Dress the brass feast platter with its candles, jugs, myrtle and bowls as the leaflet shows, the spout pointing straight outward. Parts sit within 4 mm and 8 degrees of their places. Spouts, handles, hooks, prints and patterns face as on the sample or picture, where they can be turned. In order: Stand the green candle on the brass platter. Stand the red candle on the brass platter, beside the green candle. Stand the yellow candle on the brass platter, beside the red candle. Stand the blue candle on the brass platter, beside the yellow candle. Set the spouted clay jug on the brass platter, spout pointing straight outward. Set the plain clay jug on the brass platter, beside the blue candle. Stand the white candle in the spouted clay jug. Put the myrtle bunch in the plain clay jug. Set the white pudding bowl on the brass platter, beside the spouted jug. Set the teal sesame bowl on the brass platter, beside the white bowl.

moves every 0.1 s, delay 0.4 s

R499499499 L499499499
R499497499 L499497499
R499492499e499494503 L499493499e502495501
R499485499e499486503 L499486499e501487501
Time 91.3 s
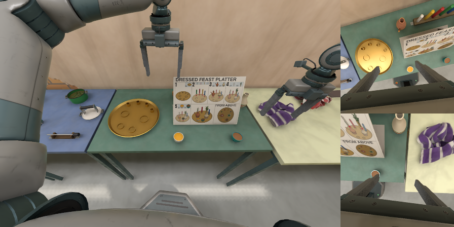C548 R626599339500600500600500490128e662543263 L493567372500600500599500490128e415512339

R498477499e499478503 L498478498e501479501
R498471499e499474503 L498471498e502475501
R499467499e499472503 L498468499e503473500
R499469499e499474503 L499469499e503475500
R499474499e499477503 L499474499e503478501
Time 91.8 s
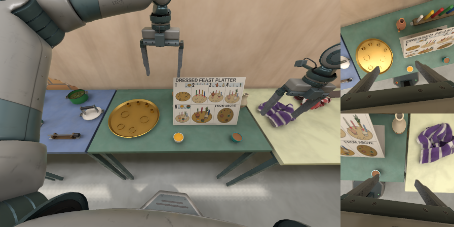C548 R626599339500600500599500490128e662543263 L493567372500600500599500490128e415511339

R499475499e499478503 L499476499e502479501
R499476499e499478503 L499477499e502479501
R499477499e499478503 L499477499e502479501
R499476499e499478503 L499477499e502479501
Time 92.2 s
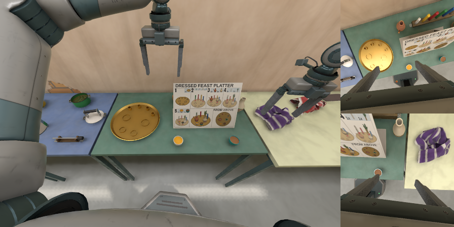C548 R626598339500600500599500490128e662542263 L492565372500600500599500490128e415511339

R499477499e499478502 L499478499e502479501
R499477499e499478503 L498478499e501479501
R499477499e499477503 L498477499e501479501
R499476499e499477503 L498476499e501479502
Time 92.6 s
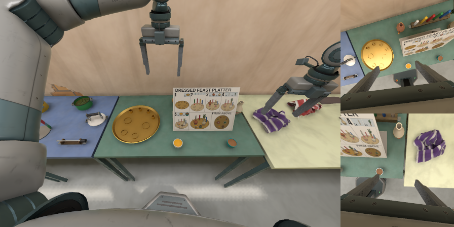C548 R626597339500600500599500490128e662542263 L493565372500600500599500490128e415510339

R498475499e499476502 L499475498e502477502
R498477499e499475502 L499477498e501477502
R499482499e499479502 L499483499e501481502
R499490498e499488503 L498490499
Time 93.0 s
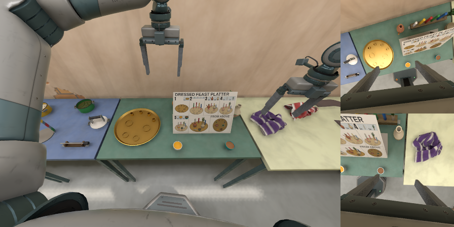C548 R626598339500600500599500490128e662542263 L492565372500600500599500490128e415511339

R499495499
hold
L499499499
hold
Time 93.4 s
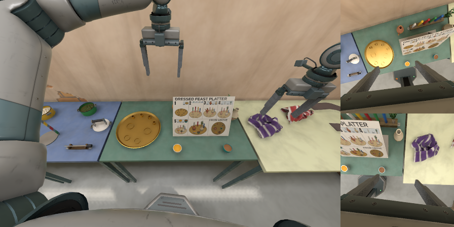C548 R626599339500600500599500490128e662543263 L493567372500600500599500490128e415511339

hold
B501500502
B503500512
B506500527
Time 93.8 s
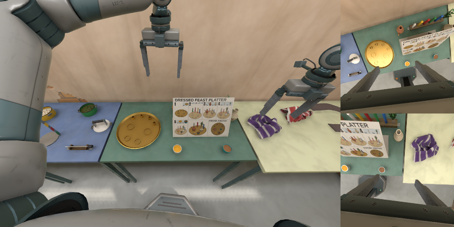C548 R626599339500600500599500490128e662543263 L492567372500600500599500490128e414512339

B510500542
B513501554
B515501563
L498499499 B516501568
B516501569
